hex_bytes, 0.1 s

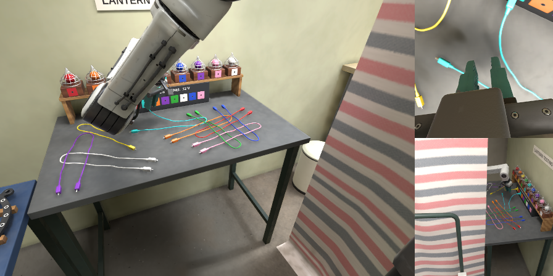R -233 393 823, -32 92 22, 55 -1 83, 22. Base. Camera 1309, 1 56 83, 100 -1 0

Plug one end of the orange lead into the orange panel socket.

7817A77D38987FA694C49800800800
